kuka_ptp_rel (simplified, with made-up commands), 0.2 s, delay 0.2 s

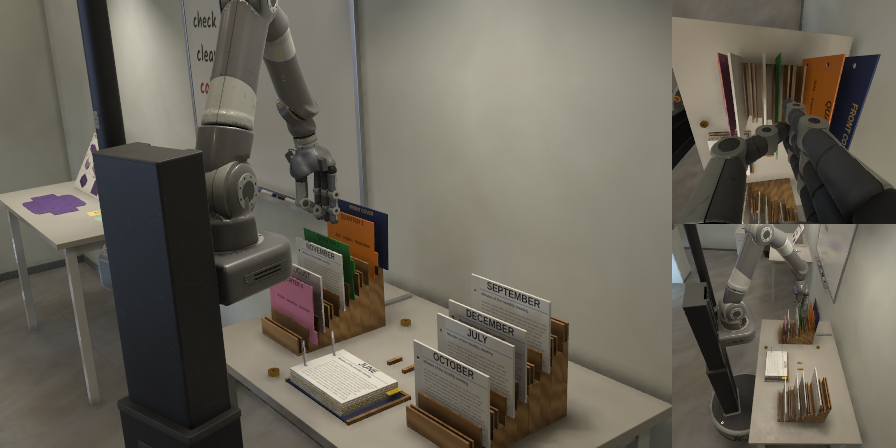R joints -15 21 11 117 -29 42 42, 532 182 319, 16 -5 -99, 95 -25 17, 0, tips 0 -6 173, 30 6 188, 0 10 189, -30 10 189. Torso joints 920. Base. Camera -889 -1152 861, 71 64 -28, 66 -75 -6

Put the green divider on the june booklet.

PTP_REL {A1 -2.10, A2 1.25, A3 -1.11, A4 -0.31, A5 -1.80, A6 -1.77, A7 3.77}
